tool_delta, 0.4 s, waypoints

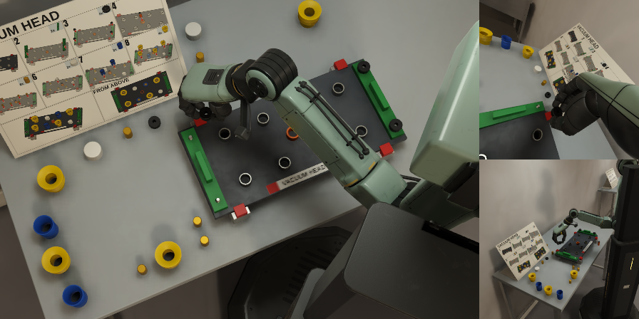R -60 1260 540, 0 100 0, -92 0 39, 19, tips 20 36 148, 31 74 150, 8 74 149, -13 52 67. Base. Camera 2245, 1 94 33, 100 -1 0

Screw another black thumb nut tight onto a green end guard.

R534521529499500477485t502512497i499494498m500495498r500499500 B500500500
